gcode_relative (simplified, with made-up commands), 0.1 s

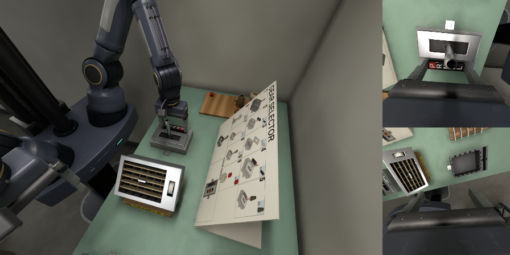R 379 -220 284, 0 0 -100, 0 -100 0, 110. L 347 204 64, 2 -4 -100, -99 -17 -1, 89. Base. Camera 632 -181 592, -31 58 -75, 89 45 -2

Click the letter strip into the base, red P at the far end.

T2 G91 G1 X-0.3 Y0.9 Z0.2 A0.0 B0.0 C0.0 S79.0
